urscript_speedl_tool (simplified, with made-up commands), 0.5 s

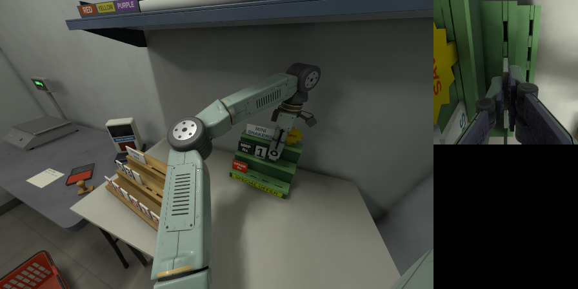R 232 319 458, -4 100 2, -51 0 -86, 4. Base. Camera 1353, 0 56 83, 100 0 0

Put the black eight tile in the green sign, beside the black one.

speedl(in_tool([0.000, -0.001, 0.012, 0.00, 0.00, 0.00]), a=5)
rq_move(255)
set_base([0.000, 0.000, 0.000])
